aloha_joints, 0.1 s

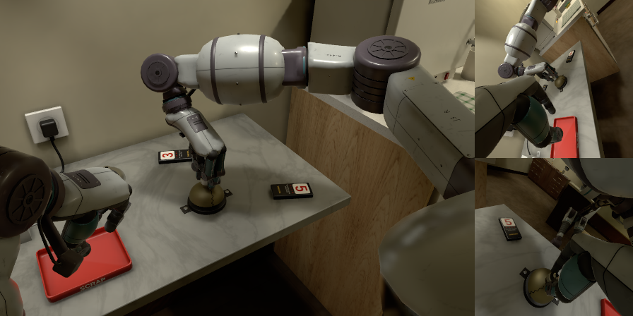R joints -43 137 73 77 126 -109 -136, 741 -307 75, 1 2 -100, -99 17 -1, 9, tips 23 37 153, 24 77 154, 9 56 78. L joints 94 27 -34 119 71 -93 -17, 672 7 188, 32 -1 -95, -16 99 -6, 19, tips 21 -31 153, 22 -85 155, 9 -54 93. Torso joints 295. Camera 243 200 640, 51 -64 -58, -77 -64 2
[1.646, 0.477, -0.599, 2.084, 1.231, -1.629, -0.299, 0.16, 0.021, -0.031, 0.153, 0.022, -0.085, 0.155, 0.009, -0.054, 0.093, -0.753, 2.391, 1.276, 1.340, 2.199, -1.909, -2.373, 0.07, 0.023, 0.037, 0.153, 0.024, 0.077, 0.154, 0.009, 0.056, 0.078, 0.295]

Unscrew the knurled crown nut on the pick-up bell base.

[1.658, 0.475, -0.594, 2.086, 1.237, -1.636, -0.294, 0.16, 0.021, -0.031, 0.153, 0.022, -0.085, 0.155, 0.008, -0.055, 0.093, -0.696, 2.443, 1.212, 1.418, 2.019, -2.015, -2.761, 0.00, 0.024, 0.057, 0.147, 0.026, 0.060, 0.149, 0.009, 0.056, 0.078, 0.289]
